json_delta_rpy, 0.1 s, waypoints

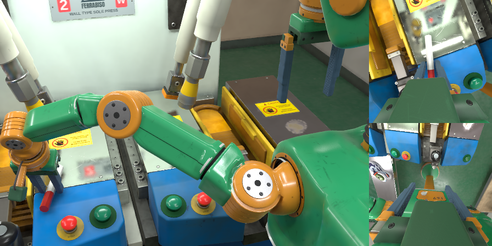R 228 16 1321, 0 0 -100, 0 -100 0, 80. L 399 486 1069, 40 -9 -91, -26 -96 -2, 26. Camera -334 400 1670, 81 -23 -54, -28 -96 0

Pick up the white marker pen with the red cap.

{"right": {"position": {"x": 0.0, "y": 0.1, "z": -0.2}, "rotation": {"roll": 0.1, "pitch": 0.0, "yaw": 0.0}}, "left": {"position": {"x": 0.0, "y": -0.1, "z": -2.3}, "rotation": {"roll": 0.2, "pitch": 0.0, "yaw": 0.5}}}
